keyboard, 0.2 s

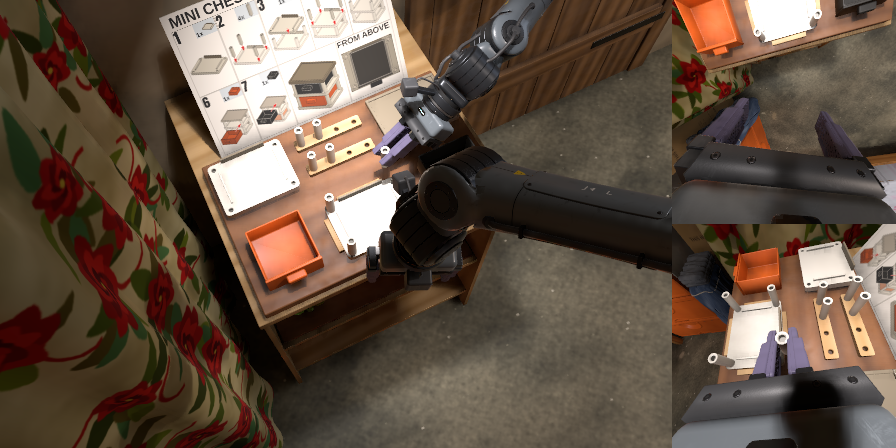R 21 1025 592, -71 60 -37, -47 0 88, 15. L 46 891 322, -7 99 11, 100 7 2, 94. Base. Camera 1887, -6 91 41, 100 7 0

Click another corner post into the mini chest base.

R> d11 f13 s14 q2 x15
